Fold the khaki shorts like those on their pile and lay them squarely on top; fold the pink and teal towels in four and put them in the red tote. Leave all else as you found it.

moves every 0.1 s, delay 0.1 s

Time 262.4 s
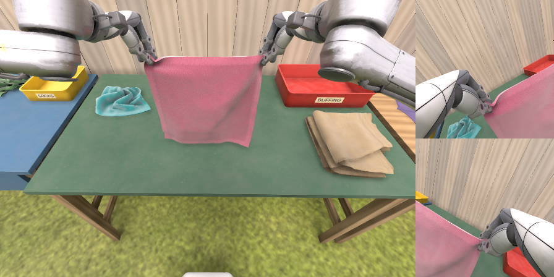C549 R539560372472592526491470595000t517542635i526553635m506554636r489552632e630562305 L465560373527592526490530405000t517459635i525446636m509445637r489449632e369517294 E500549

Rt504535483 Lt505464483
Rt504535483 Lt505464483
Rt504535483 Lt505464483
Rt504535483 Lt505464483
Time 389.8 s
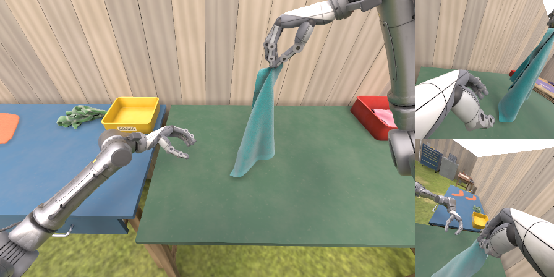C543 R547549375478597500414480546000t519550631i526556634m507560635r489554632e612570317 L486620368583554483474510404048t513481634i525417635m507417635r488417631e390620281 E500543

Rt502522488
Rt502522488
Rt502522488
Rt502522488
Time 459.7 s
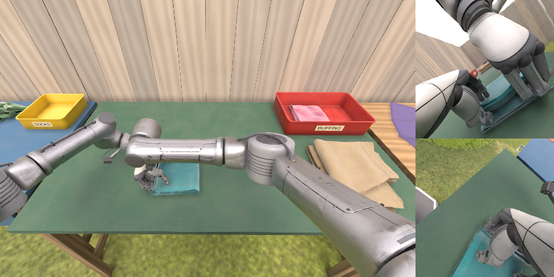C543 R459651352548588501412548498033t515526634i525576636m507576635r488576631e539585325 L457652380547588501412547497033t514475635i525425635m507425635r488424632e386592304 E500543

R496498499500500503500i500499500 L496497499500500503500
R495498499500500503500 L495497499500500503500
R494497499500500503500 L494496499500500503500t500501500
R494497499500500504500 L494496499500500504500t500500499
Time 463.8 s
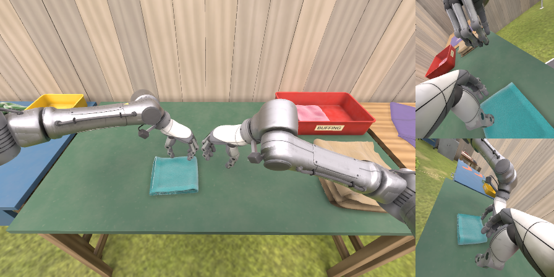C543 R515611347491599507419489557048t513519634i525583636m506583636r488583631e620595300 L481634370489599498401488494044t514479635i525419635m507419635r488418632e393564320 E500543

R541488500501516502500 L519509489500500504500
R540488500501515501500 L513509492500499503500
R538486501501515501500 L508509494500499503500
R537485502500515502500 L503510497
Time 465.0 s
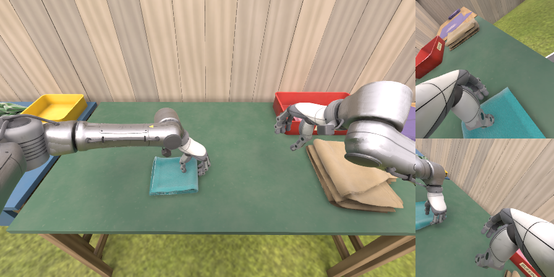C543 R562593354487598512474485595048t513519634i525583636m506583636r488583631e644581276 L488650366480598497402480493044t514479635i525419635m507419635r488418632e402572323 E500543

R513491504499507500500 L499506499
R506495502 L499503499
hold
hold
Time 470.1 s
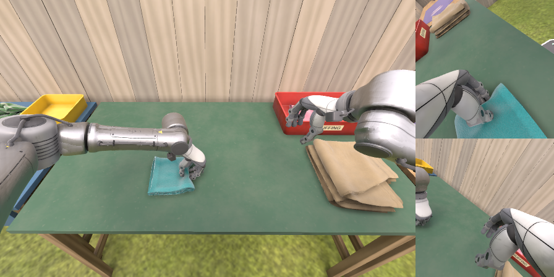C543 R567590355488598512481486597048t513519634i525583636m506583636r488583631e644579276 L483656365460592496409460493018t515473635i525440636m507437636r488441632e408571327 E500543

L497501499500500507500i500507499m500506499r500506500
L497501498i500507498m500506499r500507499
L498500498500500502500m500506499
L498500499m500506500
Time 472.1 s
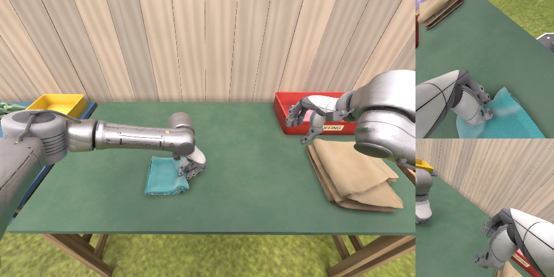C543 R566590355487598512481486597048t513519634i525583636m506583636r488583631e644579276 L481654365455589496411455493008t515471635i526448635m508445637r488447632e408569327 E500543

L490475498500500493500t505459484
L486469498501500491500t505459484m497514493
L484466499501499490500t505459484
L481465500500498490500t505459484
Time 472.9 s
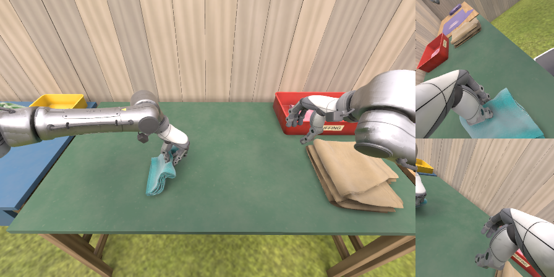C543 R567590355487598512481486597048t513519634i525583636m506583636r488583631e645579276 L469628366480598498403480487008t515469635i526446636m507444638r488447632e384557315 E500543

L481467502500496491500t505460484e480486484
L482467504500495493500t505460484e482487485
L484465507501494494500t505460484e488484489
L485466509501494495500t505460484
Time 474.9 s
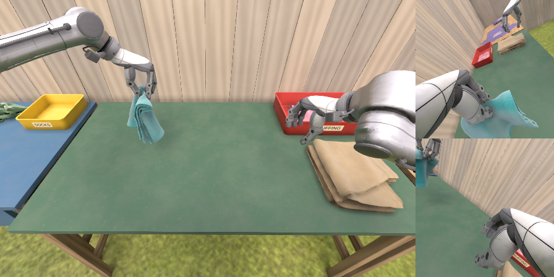C543 R567590355488598512481486597048t513519634i525583636m506583636r488583631e645579276 L453582392501600500409500458007t515468635i527446636m507443638r488448632e380539311 E500543

L500499499t505461484
L500499499500499500500t505461484
Lt505461484
Lt505461484
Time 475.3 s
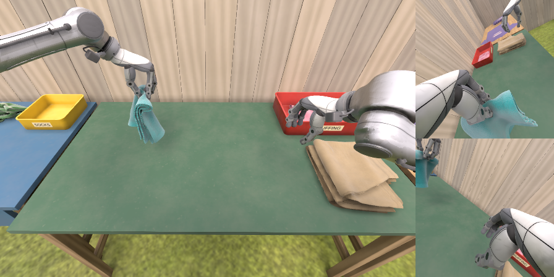C543 R567590355488598512481486597048t513519634i525583636m506583636r488583631e645579276 L453582392500600500410500457007t515468635i527446636m507443638r488448632e380539311 E500543

Lt505461484
Lt505461484 B502496497
Lt505461484 B505488493
Lt505461484 B510478488
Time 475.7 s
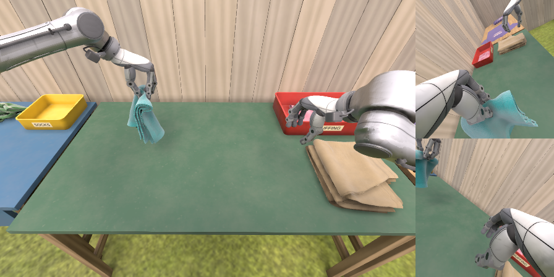C543 R567590355488599512481486597048t513519634i525583636m506583636r488583631e647579276 L453582392501600500410501457007t515468635i527446636m507443638r488448632e382539312 E500543

Lt505461484 B513469483
R506501500500500501500 Lt505461484 B517461478
Lt505461484 B519454474
R501499498 Lt505461484 B522448470
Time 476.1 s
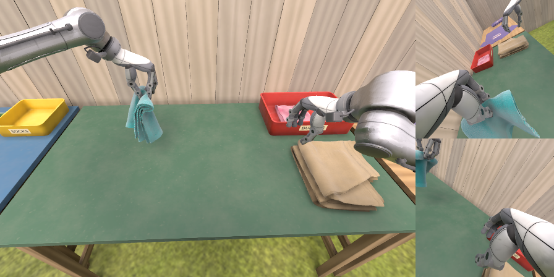C543 R567590355487598512481486597048t513519634i525583636m506583636r488583631e645579276 L453582392501600500410500457007t515468635i527446636m507443638r488448632e381539311 E500543

Lt505461484 B524443467
Lt505461484 B525439465
Lt505461484 B526436464
Lt505461484 B527434463
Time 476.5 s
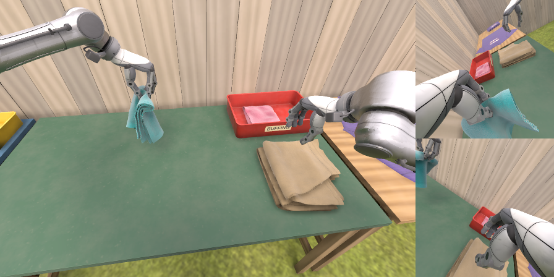C543 R567590355487598512481486597048t513519634i525583636m506583636r488583631e645579276 L453582392501600500410500457007t515468635i527446636m507443638r488448632e380539311 E500543

Lt505461484 B527434462
Lt505461484 B526436463
L500499498500501500500t505461484 B525440465
Lt505461484 B524443468
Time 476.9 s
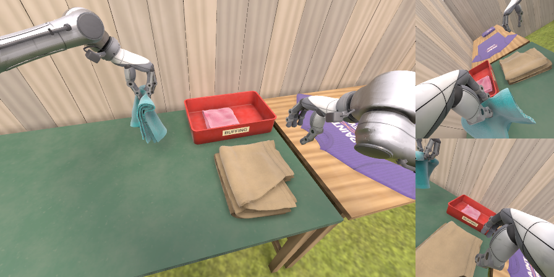C543 R566590355487598512481486597048t513519634i525583636m506583636r488583631e648579275 L453582392500600500410500457007t515468635i526446636m507443638r488448632e383538313 E500543

Lt505461484 B522448470
Lt505461484 B519454474
Lt505461484 B516462478
Lt505461484 B513470483
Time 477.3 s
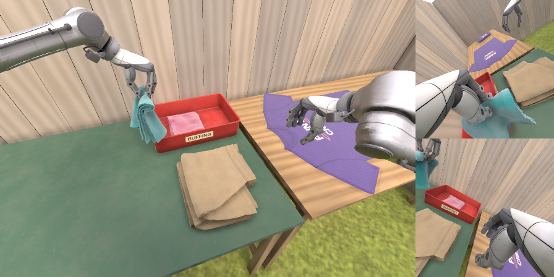C543 R566590355487598512481486597048t513519634i525583636m506583636r488583631e644579275 L452582392500600499410500457007t515468635i526446636m507443638r488448631e379539310 E500543

Lt505461484 B509479487
L496499498t505461484 B505487492
Lt505461484
Lt505461484
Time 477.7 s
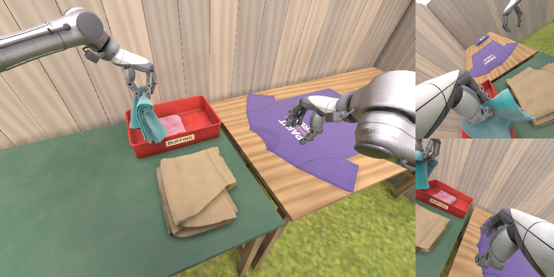C543 R566590355487598512481486597048t513519634i525583636m506583636r488583631e644579276 L452582392500600499410500457007t515468635i526446636m507443638r488448631e379539310 E500543

Lt505461484
Lt505461484
Lt505461484
Lt505461484
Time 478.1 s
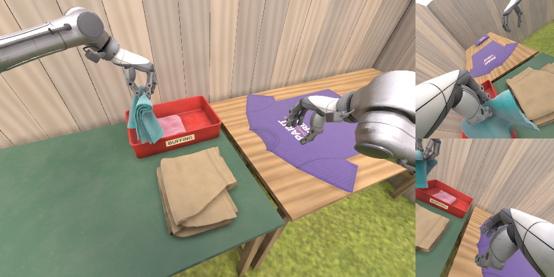C543 R567590355487598512481486597048t513519634i525583636m506583636r488583631e645580276 L453582392501600500410500457007t515468635i526446636m507443638r488448631e380539311 E500543

Lt505461484
Lt505461484
Lt505461484
Lt505461484
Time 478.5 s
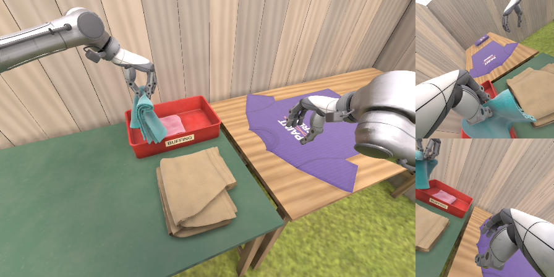C543 R567590355487598512481486597048t513519634i525583636m506583636r488583631e645580276 L453582392500600500410500457007t515468635i526446636m507443638r488448631e380539311 E500543

Lt505461484
Lt505461484
L498499498t505461484 B500500499
L495499496500500500500t505461484 B501499497
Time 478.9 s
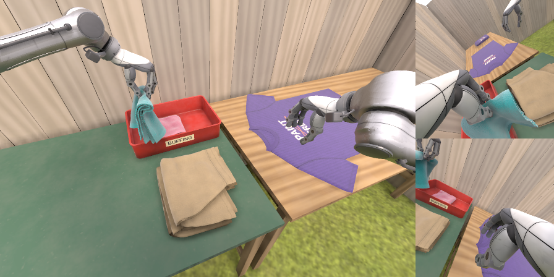C543 R567590355487598512481486597048t513519634i525583636m506583636r488583631e645580276 L453582392500600500410500457007t515468635i526446636m507443638r488448631e380539311 E500543

L492499495500499500500t505461484 B501499495
L489499494t505461484 B502498493
L485499493500498500500t505461484 B503497491
L482498491500498500500t505461484 B504497489
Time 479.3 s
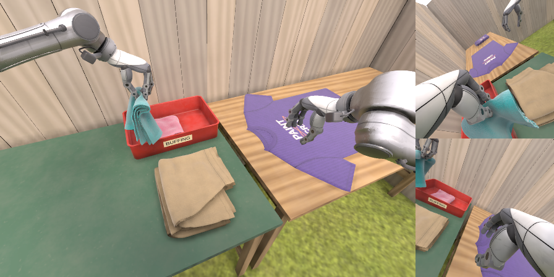C543 R567590355487598512481486597048t513519634i525583636m506583636r488583631e645580276 L448582390500600499411500455007t515468635i526446636m507443638r488448631e377539308 E500543

L480498490500498500500t505461484 B504496487
L477499488500497500500t505461484 B504496484
L475499486500497500500t505461484 B504495483
L473498484500497500500t505461484 B505495481
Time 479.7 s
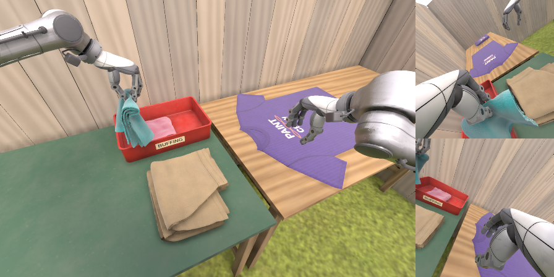C543 R567590355487598512481486597048t513519634i525583636m506583636r488583631e645580276 L438582386500600500413500451007t515468635i526446636m507443638r488448631e370538301 E500543

L470499483500496500500t505461484 B506494480
L470499482500496500500t505461484e484493476 B506494479
L468499481499496500500t505461484 B506494478
L467499479499496500500t505461484 B506494477
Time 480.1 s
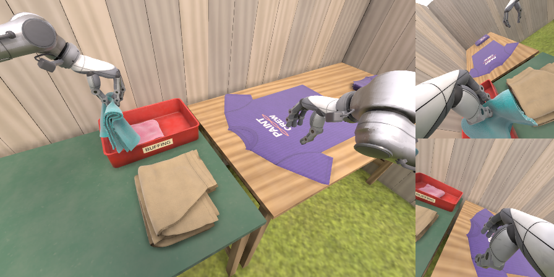C543 R567591355487598512481486597048t513519634i525583636m506583636r488583631e645580276 L425582379501600500416500446007t515468635i526446636m507443638r488448631e362535289 E500543

L467499478500495500500t505461484 B506493476
L466499477500495500500t505461484 B507493475
L467499477500495500500t505461484 B507493475
L468499477499495500500t505461484 B507493476
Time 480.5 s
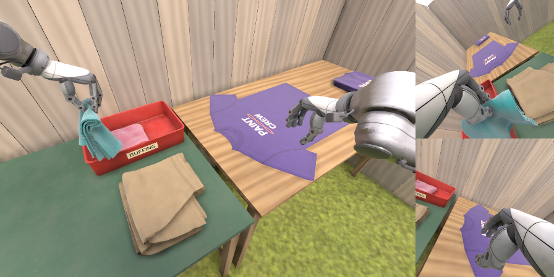C543 R567590355487598512481486597048t513519634i525583636m506583636r488583631e646580275 L413582371501600500420501441007t515468635i526446636m507443638r488448631e357532277 E500543

L468499476499496500500t505461484 B507493476
L468498475500496500500t505461484 B507494476
L470499475500496500500t505461484 B506494476
L472499475500496500500t505461484 B506494477
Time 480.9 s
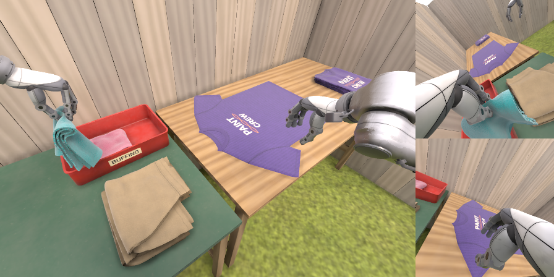C543 R567590355487598512481486597048t513519634i525583636m506583636r488583631e645580276 L398582360501600500425501434007t515468635i526446636m507443638r488448631e352528261 E500543

L473499476500496500500t505461484 B506494478
L475499477499496501500t505461484 B506494480
L478499479499496501500t505461484 B505494481
L480499480500497500500t505461484 B505495483
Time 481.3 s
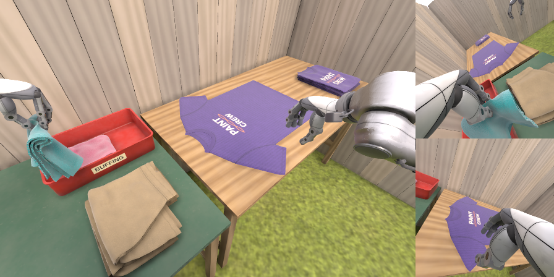C543 R567590355487598512481486597048t513519634i525583636m506583636r488583631e645580276 L387582351500600500429500430007t515468635i526446636m507443638r488448631e352523249 E500543

L482498481500497500500t505461484 B504496484
L483499483t505461484 B504496486
L486499486499498500500t505461484 B503497488
L489499488500498500500t505461484 B503497491
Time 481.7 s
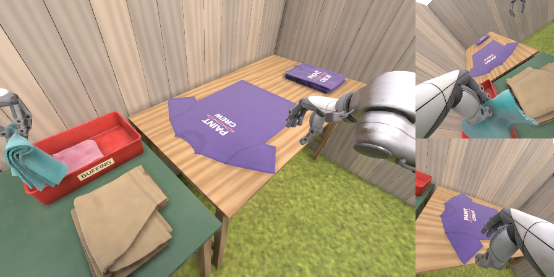C543 R567590355487598512481486597048t513519634i525583636m506583636r488583631e645580276 L380582345500600500431500427007t515468635i526446636m507443638r488448631e353519243 E500543

L492499490t505461484 B502498492
L495499492500499500500t505461484 B502499494
L497498495t505461484
Lt505461484
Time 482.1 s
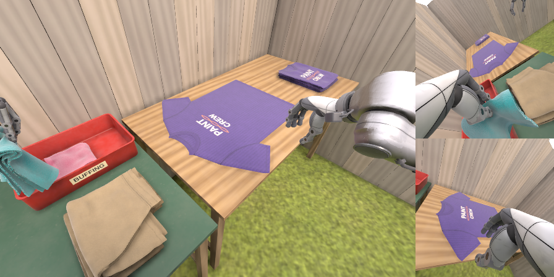C543 R567590356487598512481486597048t513519634i525583636m506583636r488583631e645580276 L377582342500600500433500425007t515468635i526446636m507443638r488448631e353517239 E500543

Lt505461484
Lt505461484
Lt505461484
Lt505461484
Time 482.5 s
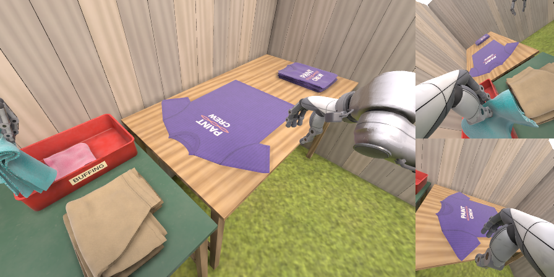C543 R567590356487598512481486597048t513519634i525583636m506583636r488583631e645580276 L377582342501600500433500425007t515468635i526446636m507443638r488448631e353517239 E500543

Lt505461484
Lt505461484
Lt505461484
Lt505461484
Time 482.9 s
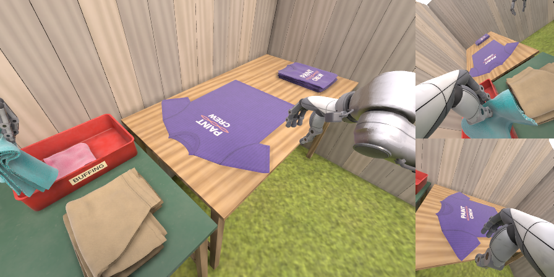C543 R567590356487598512481486597048t513519634i525583636m506583636r488583631e645580276 L377582342501600500433500425007t515468635i526446636m507443638r488448631e353517239 E500543

Lt505461484
Lt505461484
Lt505461484
Lt505461484 E512498
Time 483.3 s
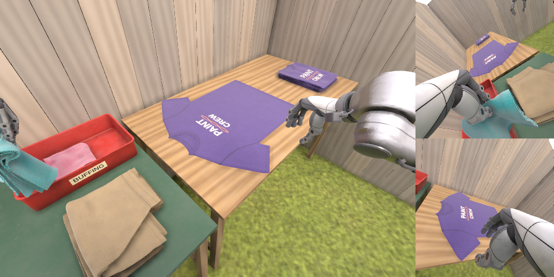C543 R567590356487598512481486597048t513519634i525583636m506583636r488583631e645580276 L377582342501600500433500425007t515468635i526446636m507443638r488448631e353517239 E500543

Lt505461484 E538493
Lt505461484 E572486
Lt505461484 E601480
Lt505461484 E615477
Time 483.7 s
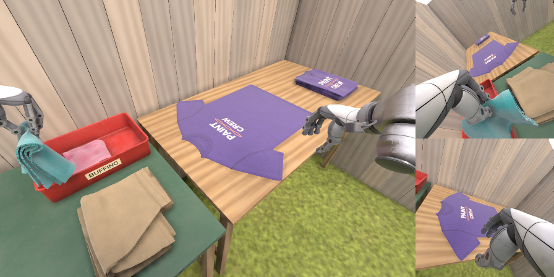C540 R594591337491598515504486599048t513519634i525583636m506583636r488583631e652581242 L406583367500600499418500443007t515468635i526446636m507443638r488448631e359518273 E514540

Lt505461484 E609478
Lt505461484 E584483
Lt505461484
Lt505461484
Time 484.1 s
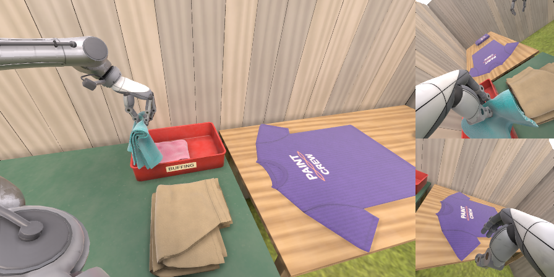C536 R626593295497598517540486591048t513519634i525583636m506583636r488583631e646582186 L462584392500600499403500477007t515468635i526446636m507443638r488448631e385519321 E535536

Lt505461484
Lt505461484
Lt505461484
Lt505461484
